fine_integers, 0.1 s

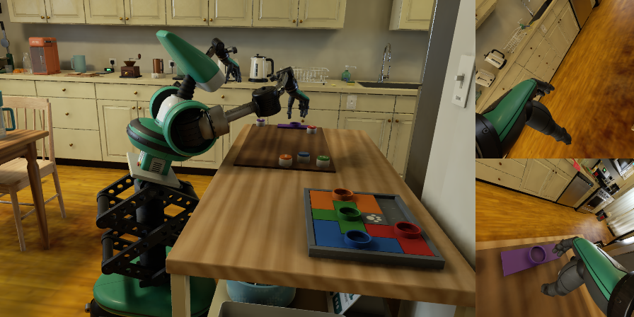R 685 78 941, -1 -1 -100, 96 28 -1, 72, tips 15 3 125, 24 90 126, 6 90 126, -10 40 66, -22 39 59. L 510 510 1057, 0 0 -100, -87 -49 0, 96, tips 15 12 123, 21 -106 124, 4 -106 125, -12 -107 122, -28 -104 102. Base. Camera -160 -1423 1284, 33 89 -32, 94 -34 2
68467,7808,94142,18804,25158,-242,7204,1522,300,12455,2377,9013,12561,632,8995,12582,-1016,4017,6610,-2172,3870,5911,51012,51019,105740,-27084,15903,18,9600,1512,1203,12308,2107,-10567,12423,402,-10621,12529,-1249,-10690,12154,-2809,-10439,10220,0,0,0

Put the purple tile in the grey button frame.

69756,11077,93788,17864,25725,-10,7261,1530,229,12449,2375,9031,12560,629,9012,12583,-1018,4018,6626,-2148,3872,5913,50989,50996,105749,-27090,15911,10,9600,1512,1203,12308,2107,-10567,12423,402,-10621,12530,-1249,-10690,12154,-2809,-10439,10220,3,5,0
